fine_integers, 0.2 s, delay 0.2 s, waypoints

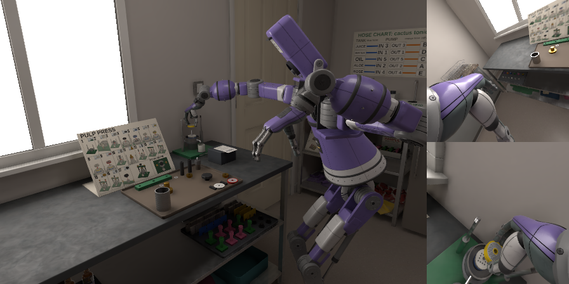R 623 -555 178, 0 0 -100, 78 -62 0, 42, tips 15 15 124, 24 72 125, 6 72 125, -10 41 59. L 329 452 322, 0 0 -100, -100 -9 0, 96, tips 15 12 123, 21 -106 124, 4 -106 125, -13 -107 122. Base. Camera 518 1264 611, -1 -96 -29, -100 2 -3
62287,-55516,17830,-28273,-13597,35,4235,1502,1459,12415,2405,7174,12508,641,7212,12502,-997,4130,5903,32902,45240,32152,23146,-21232,6,9600,1509,1199,12309,2107,-10568,12423,400,-10622,12529,-1252,-10689,12155,0,0,0

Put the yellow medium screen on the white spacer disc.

62525,-55808,16714,-28341,-13612,4,2842,1568,2198,12349,2337,7025,12539,641,6938,12437,-995,4132,5895,32892,45243,32148,23142,-21230,6,9600,1509,1199,12309,2106,-10567,12423,400,-10621,12529,-1252,-10689,12155,39,32,-1
